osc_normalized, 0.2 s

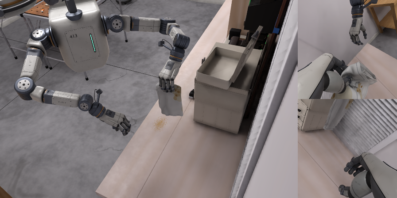R 452 70 298, 8 12 -99, 47 87 14, 36, tips 15 21 125, 21 72 125, 4 72 125, -13 73 122, -28 75 109. L 411 324 440, 8 1 -100, -54 84 -4, 0, tips 18 -48 121, 22 -62 126, 4 -57 124, -13 -54 122, -27 -56 109. Camera 1235 44 1207, -71 16 -69, 30 95 -9

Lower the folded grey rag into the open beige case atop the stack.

[0.000, 0.000, 0.000, 0.000, 0.000, 0.000, 0.26, 0.000, 0.000, 0.000, 0.000, 0.000, 0.000, 0.000, 0.000, 0.000, 0.000, 0.000, 0.000, 0.000, 0.000, 0.000, 0.046, 0.038, 0.290, 0.030, -0.020, 0.049, 1.00, 0.000, 0.000, 0.000, 0.000, 0.000, 0.000, 0.000, 0.000, 0.000, 0.000, 0.000, 0.000, 0.000, 0.000, 0.000]
